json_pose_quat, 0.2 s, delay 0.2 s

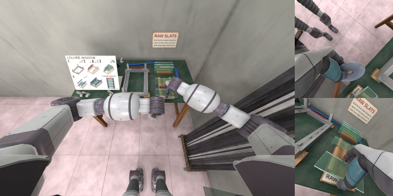R 674 -173 34, 0 1 -100, 99 -14 0, 69, tips 21 12 153, 33 102 155, 9 102 154. L 485 -60 81, 78 -25 -57, 55 -17 82, 0, tips 21 -46 153, 34 -66 155, 11 -64 153. Base. Head 0 54. Camera 118 0 726, 58 0 -81, 0 -100 0
{"right": {"position": [0.674, -0.173, 0.034], "rotation": [0.003, -0.754, -0.657, -0.001], "gripper": 0.069, "thumb": [0.021, 0.012, 0.153], "index": [0.033, 0.102, 0.155], "middle": [0.009, 0.102, 0.154]}, "left": {"position": [0.485, -0.060, 0.081], "rotation": [0.374, 0.716, 0.523, 0.272], "gripper": 0.000, "thumb": [0.021, -0.046, 0.153], "index": [0.034, -0.066, 0.155], "middle": [0.011, -0.064, 0.153]}, "base": [0.000, 0.000, 0.000], "head": [0.002, 0.951]}

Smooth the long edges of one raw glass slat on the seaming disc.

{"right": {"position": [0.668, -0.174, 0.040], "rotation": [-0.002, -0.725, -0.689, 0.000], "gripper": 0.054, "thumb": [0.022, 0.034, 0.151], "index": [0.032, 0.090, 0.154], "middle": [0.009, 0.090, 0.152]}, "left": {"thumb": [0.025, -0.067, 0.146], "index": [0.032, -0.057, 0.152], "middle": [0.007, -0.051, 0.145]}}
